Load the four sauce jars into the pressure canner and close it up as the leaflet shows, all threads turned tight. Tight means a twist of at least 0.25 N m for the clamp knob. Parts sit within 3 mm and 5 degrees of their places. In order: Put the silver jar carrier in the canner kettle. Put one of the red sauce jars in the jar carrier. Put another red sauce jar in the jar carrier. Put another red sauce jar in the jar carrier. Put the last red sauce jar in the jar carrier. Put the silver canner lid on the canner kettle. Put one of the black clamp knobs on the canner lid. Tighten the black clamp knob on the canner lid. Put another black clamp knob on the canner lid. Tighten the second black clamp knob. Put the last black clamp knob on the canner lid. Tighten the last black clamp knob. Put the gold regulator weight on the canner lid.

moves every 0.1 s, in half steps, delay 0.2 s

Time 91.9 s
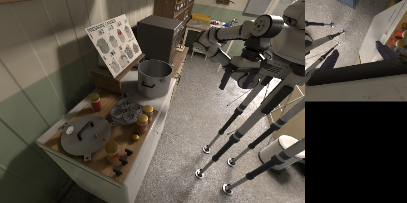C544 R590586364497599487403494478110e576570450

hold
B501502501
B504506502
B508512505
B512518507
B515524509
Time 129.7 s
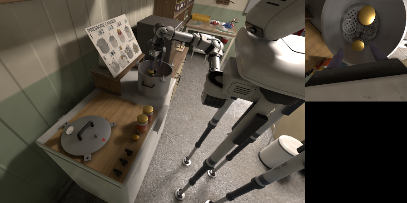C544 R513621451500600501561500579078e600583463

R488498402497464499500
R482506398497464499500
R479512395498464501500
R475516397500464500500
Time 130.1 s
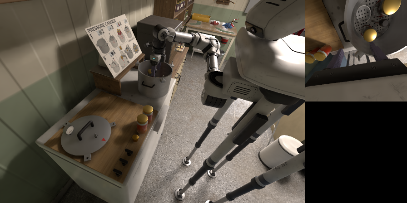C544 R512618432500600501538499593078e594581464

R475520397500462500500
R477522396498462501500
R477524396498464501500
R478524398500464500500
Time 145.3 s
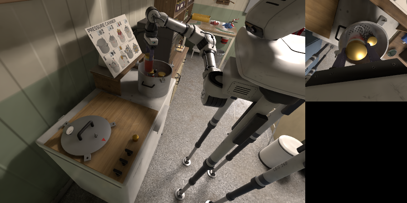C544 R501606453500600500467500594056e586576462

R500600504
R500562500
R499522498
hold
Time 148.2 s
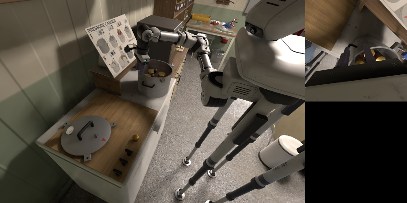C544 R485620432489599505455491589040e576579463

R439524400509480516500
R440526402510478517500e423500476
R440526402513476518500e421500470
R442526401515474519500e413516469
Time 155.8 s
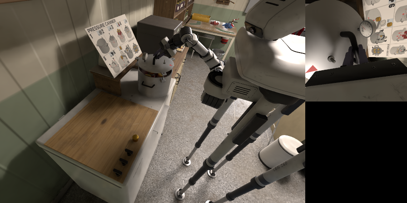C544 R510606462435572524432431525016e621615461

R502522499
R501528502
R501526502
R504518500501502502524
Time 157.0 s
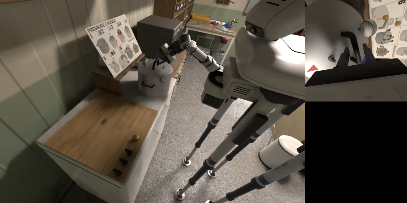C544 R511615462435572525433430526040e623622459

hold
R515482493
R527466483501498497500
R521458453506492493500
R499464426509484485490
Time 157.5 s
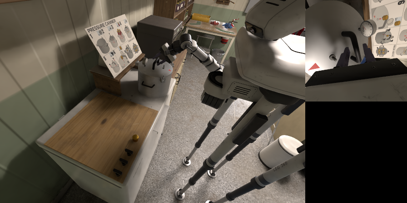C544 R513613461435572525433430525040e624622459

R473478407511478482500
R458492403514476478500
R455504400513474476500
R459512396513472476500
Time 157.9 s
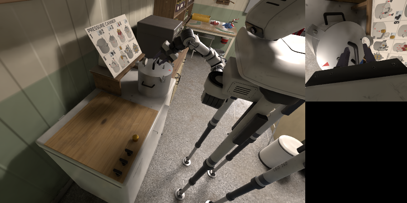C544 R511607446440577523424437512038e620609461

R465520395512472477500
R471526397511472480500
R473532398511472480500
R477536396510470478500
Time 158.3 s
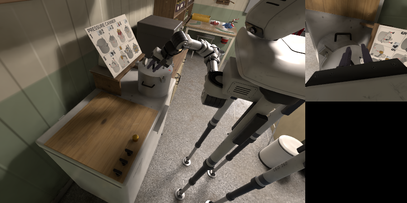C544 R503610425450584520414451491030e601593466

R479538395508470479500
R481540395506468480500
R482540396506468480500
R482542398506468480500e382476463
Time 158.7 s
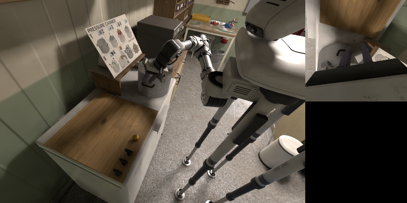C544 R498617403459590516411465470030e580581464

R482542398504468480500e381486455
R482542396504468480500
R482542398502468481500e379516445
R482544398502468481500e376540444
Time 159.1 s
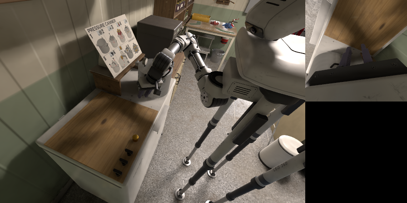C544 R494626382470595512417480448030e555576457

R483546400501466482500e388540437
R483546400501466482500e402528430
R483546400499466483500
R481546401497466484500
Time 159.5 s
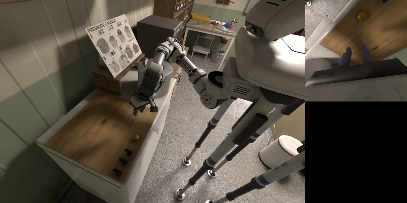C544 R490635361481598508429492430030e530580445

R482548403497466484500
R482548403497466484500
R482548403495466485500e444528420
R483546409494470487500e455524424
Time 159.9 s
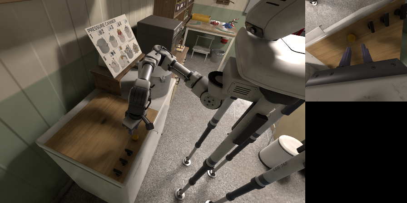C544 R486645341492600504448499415030e513586429

R490530443496480491500
R496512477
hold
hold
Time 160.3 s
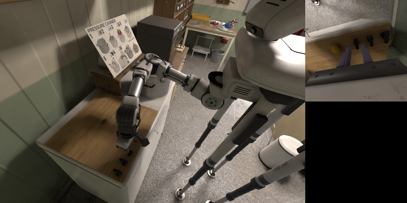C544 R483653325501600501464501407030e503592414

hold
R498516501
R500536500500502500500
R500546500
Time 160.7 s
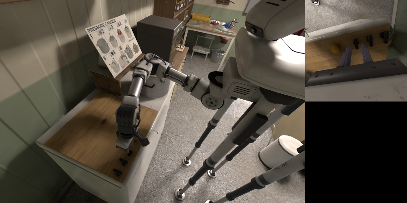C544 R484653325500600500464500407030e503592414

R500544500
R500526500
R500510500
hold
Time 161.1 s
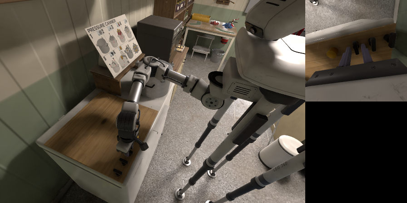C544 R484662326500600500463500407030e502596414

R500500500500500500470
hold
hold
hold
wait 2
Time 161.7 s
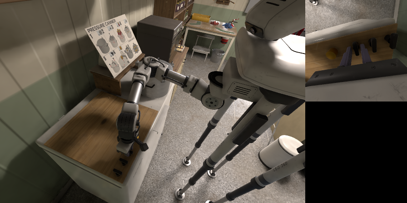C544 R484662325500600500463500407019e502597414

hold
hold
R500470500
R501442506500502500500
R499432538500508500500
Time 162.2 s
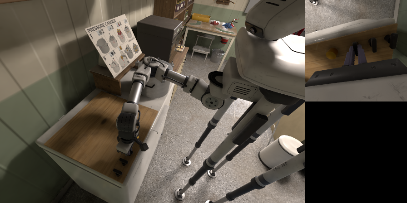C544 R484662325500600500463500407011e502597414

R498440573500514500500
R497452600500520500500
R498462611500522500500
R497468614500524500500
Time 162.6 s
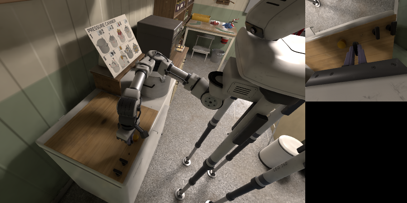C544 R483649335500600500457500410011e507590421

R497468614502524499500
R496468612502526499500
R495466610502526499500
R495464610500526500500
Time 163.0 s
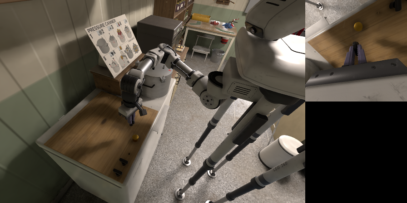C544 R483642359500600500442500418011e521587439

R496462612500526500500
R496460612502528499500
R493460611502528499500
R492460609500528500500
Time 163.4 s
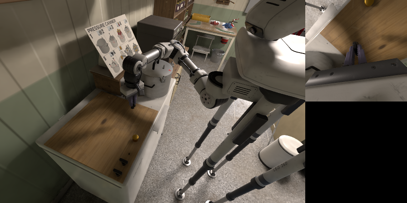C544 R482634382500600499428499431011e536586451

R494460608500528500500
R495460610502528499500
R495462610502526499500
R495462610500526500500
